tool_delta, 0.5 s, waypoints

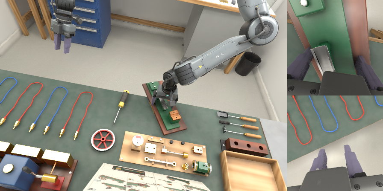R -316 567 675, -16 91 -39, -92 0 39, 40. L 198 741 523, -1 100 0, 99 1 -11, 93. Base. Camera 768, 10 79 60, 99 -13 0

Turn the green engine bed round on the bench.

R500499500500500500500 L498502495499500534491 B500500500
